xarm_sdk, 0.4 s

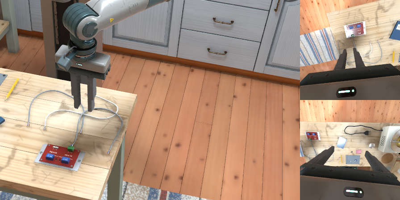R 690 38 284, 0 0 -100, 0 -100 0, 128. L 599 410 145, -1 0 -100, 9 -100 0, 27. Camera 1457 839 996, -73 -21 -65, -34 94 7
right.set_servo_cartesian([690.0, 38.4, 283.8, 179.9, -0.2, -0.1])
right.set_gripper_position(850)
left.set_servo_cartesian([599.3, 409.6, 145.0, 179.9, 0.8, 4.9])
left.set_gripper_position(180)

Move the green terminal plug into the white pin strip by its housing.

right.set_servo_cartesian([689.8, 38.6, 283.9, 180.0, -0.1, 0.0])
left.set_servo_cartesian([648.7, 390.3, 73.8, 179.8, -0.3, 7.1])
